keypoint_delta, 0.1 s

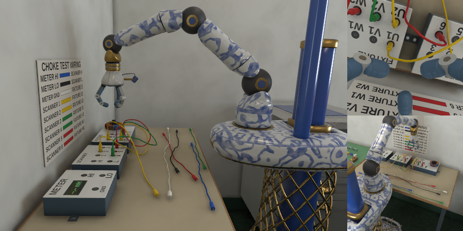R -244 202 1072, -1 100 2, -21 1 -98, 38, tips 0 -28 133, 23 13 132, -23 13 132. Base. Camera 1210, 1 21 98, 100 -3 0

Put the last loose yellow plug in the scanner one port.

R523502462516500501486501502t500500500i501500500m500500500 B500500500
